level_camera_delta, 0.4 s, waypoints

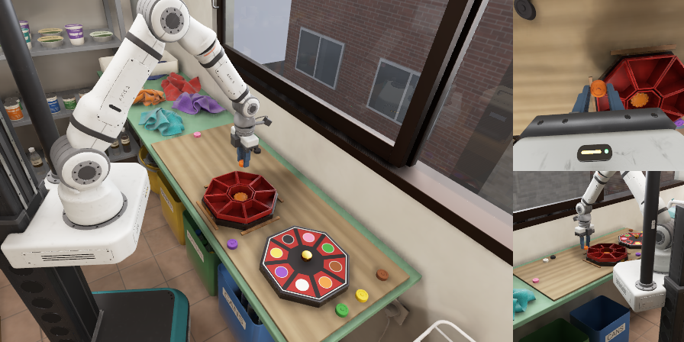R -6 684 954, 0 100 0, 54 0 -84, 31. Base. Camera 1601, 4 61 79, 100 -6 0

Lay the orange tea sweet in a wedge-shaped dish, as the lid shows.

R456512445500500500499
